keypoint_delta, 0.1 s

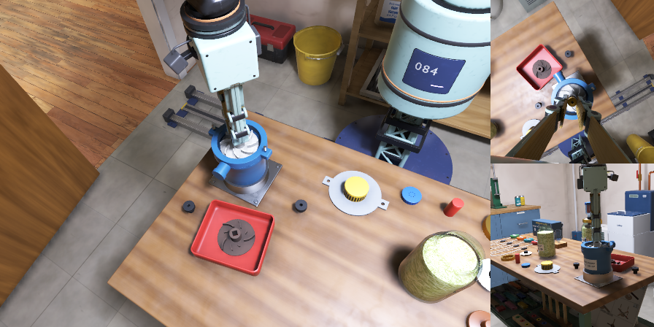R -71 502 422, 0 100 0, -34 0 94, 23. Camera 1481, -9 83 55, 99 11 0

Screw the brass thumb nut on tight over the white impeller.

R500501500491499520510499479
